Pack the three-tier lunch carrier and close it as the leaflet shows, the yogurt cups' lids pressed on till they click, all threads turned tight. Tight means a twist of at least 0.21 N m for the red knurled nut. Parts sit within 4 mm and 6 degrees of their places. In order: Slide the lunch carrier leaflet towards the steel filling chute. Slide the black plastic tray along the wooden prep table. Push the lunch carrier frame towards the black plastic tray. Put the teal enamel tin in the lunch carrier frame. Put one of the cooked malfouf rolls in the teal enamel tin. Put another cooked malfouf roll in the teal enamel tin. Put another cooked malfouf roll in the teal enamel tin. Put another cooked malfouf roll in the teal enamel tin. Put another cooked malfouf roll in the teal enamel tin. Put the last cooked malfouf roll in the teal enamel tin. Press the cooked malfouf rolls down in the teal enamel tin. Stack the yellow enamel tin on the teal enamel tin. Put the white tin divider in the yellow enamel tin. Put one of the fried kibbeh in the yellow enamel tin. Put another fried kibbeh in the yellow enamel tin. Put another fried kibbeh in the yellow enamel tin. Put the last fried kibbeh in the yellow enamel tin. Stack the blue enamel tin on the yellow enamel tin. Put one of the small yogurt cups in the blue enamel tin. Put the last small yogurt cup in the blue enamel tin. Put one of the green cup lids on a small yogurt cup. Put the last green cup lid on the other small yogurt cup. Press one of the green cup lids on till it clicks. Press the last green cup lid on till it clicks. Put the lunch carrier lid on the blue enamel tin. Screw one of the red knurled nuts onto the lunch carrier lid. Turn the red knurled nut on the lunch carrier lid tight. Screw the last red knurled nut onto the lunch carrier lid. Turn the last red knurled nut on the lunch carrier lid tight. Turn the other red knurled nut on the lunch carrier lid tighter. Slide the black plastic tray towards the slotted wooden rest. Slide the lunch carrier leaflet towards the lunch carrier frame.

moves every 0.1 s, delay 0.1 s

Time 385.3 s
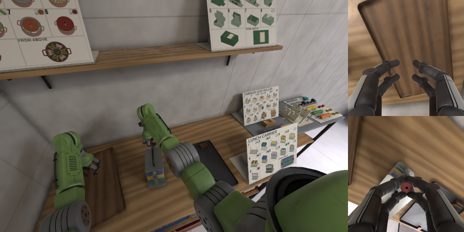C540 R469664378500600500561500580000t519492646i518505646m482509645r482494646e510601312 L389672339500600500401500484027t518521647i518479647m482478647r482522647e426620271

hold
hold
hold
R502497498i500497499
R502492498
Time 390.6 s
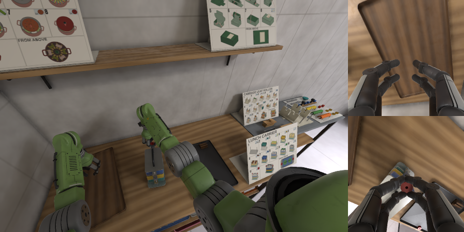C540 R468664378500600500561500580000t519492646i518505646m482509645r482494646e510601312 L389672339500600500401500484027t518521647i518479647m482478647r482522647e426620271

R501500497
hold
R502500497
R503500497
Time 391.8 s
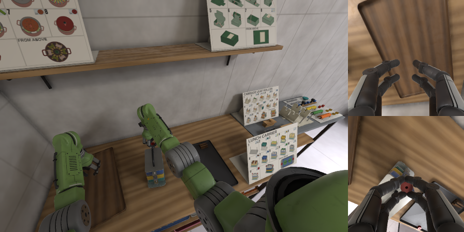C540 R469664378500600500561500580000t519492646i518505646m482509645r482494646e510601312 L389672339500600500401500484027t518521647i518479647m482478647r482522647e426620271

hold
R499499500
hold
R499499499
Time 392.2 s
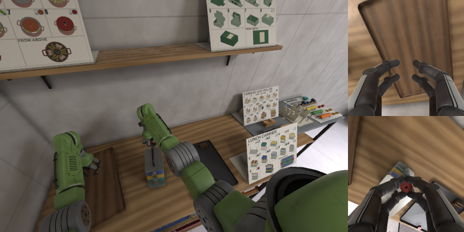C540 R468664378500600500561500579000t519492646i518505647m482509645r482494646e510601312 L389672339500600500401500484027t518521647i518479647m482478647r482522647e426620271

hold
R500500498
R501501498
hold
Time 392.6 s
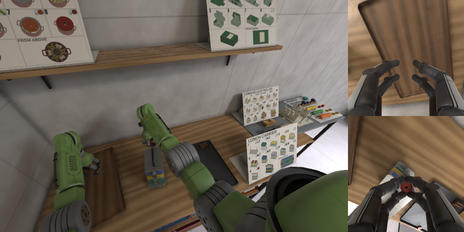C540 R468664378500600500561500579000t519492646i518505647m482509645r482494646e510601312 L389672339500600500401500484027t518521647i518479647m482478647r482522647e426620271

Ri500495498
hold
hold
R501501499
R501502499
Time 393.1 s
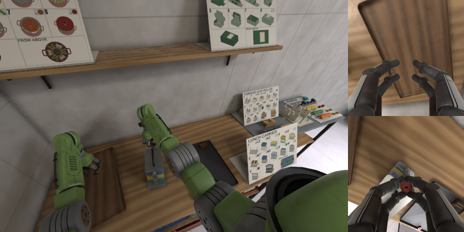C540 R469664378500600500561500580000t519492646i518505647m482509645r482494646e510601312 L389672339500600500401500484027t518521647i518479647m482478647r482522647e426620271

R501503499
hold
R500501499
hold
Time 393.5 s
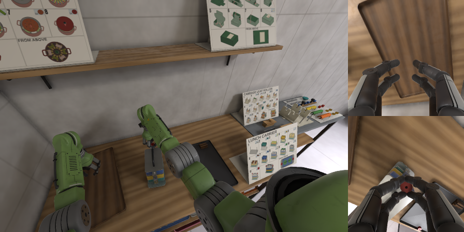C540 R469665378500600500561500580000t519492646i518505647m482509645r482494646e510602312 L389672339500600500401500484027t518521647i518479647m482478647r482522647e426620271

hold
R500501499
R500503499500502500500
R500502499500511500500
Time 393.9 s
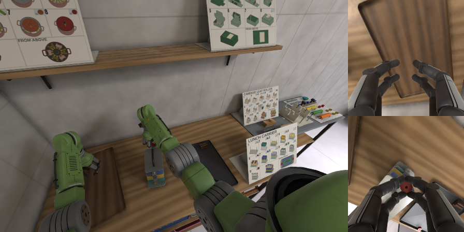C540 R469666378500600500561500580000t519492646i518505647m482509645r482494646e510602312 L389672339500600500401500484027t518521647i518479647m482478647r482522647e426620271

R500500499500523500500t500503499
R499500499500538500500m500496499
R499500499501549500500
R500500499501554500500
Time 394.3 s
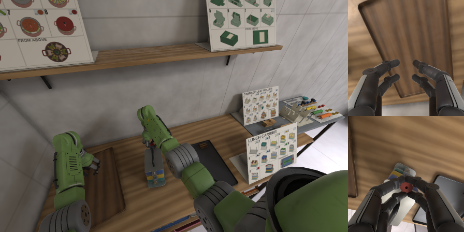C540 R469667378500600500583500555000t519492646i518505646m482509645r482495645e510604312 L389672339500600500401500484027t518521647i518479647m482478647r482522647e426620271

R500500499500555500500
R500500499500556500500
R500500499500555500500
R500500498500555501500
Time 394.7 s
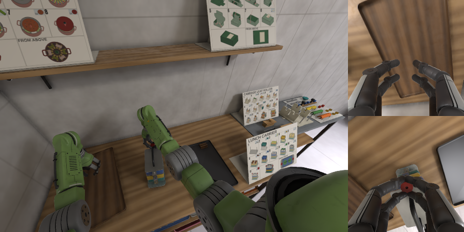C540 R469667378500600500597500478000t519492646i518505646m482509646r482496645e510607312 L389672339500600500401500484027t518521647i518479647m482478647r482522647e426620271

R500499498500555501500
R500499498500556500500
R500500498500556500500i500496498m500498499r500500499
R499499498500555500500m500498499
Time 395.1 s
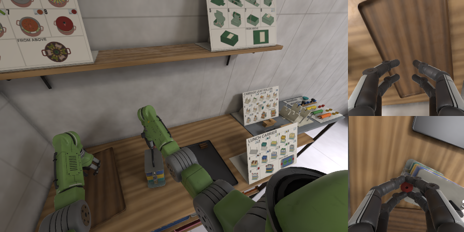C540 R469667378500600500550500413000t519492646i518505646m482508646r482497645e510610312 L389672338500600500401500484027t518521647i518479647m482478647r482522647e426620271

R499499498500555500500
R499499498500555500500t500504498i500494497m500496498r500503499
R499499498500556500500t500509496i500488494m500490495r500509496
R499499499500556500500t500511495i500485492m500487494r500512494
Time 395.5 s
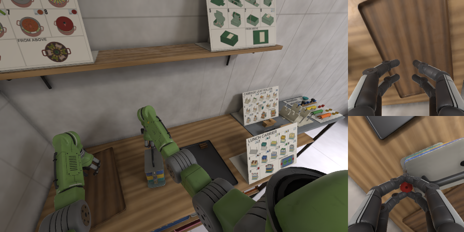C540 R469667378500600500471500404000t519492646i518504646m482508645r482496645e510613312 L389672339500600500401500484027t518521647i518479647m482478647r482522647e426620271

R499499499500555501500r500512494
R499498499501555501500m500488495
R499498499500555500500t499509496
R499498499500556500500
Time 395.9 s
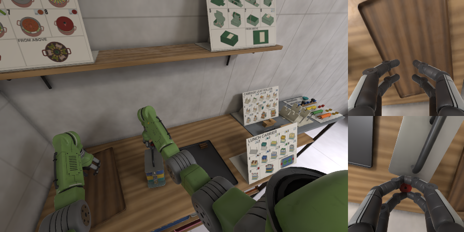C540 R469667377500600500410500456000t519493646i518500644m482505644r482498644e510615312 L389672339500600500401500484027t518521647i518479647m482478647r482522647e426620271

R500498499500555500500i500489495
R500498499500555500500t499511495
R500498499500555501500r500511495
R500498498501555501500
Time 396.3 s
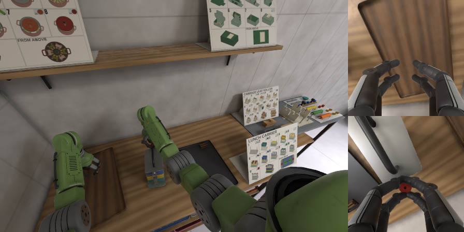C540 R469667377501600500407501536000t519492646i518499644m482505644r482498644e509616312 L389672339500600500401500484027t518521647i518479647m482478647r482522647e426620271

R500498498500555500500i500489494
R500498498500555500500m500488494r500511494
R499498498500554500500r500511494
R499498498500544500500t499512495
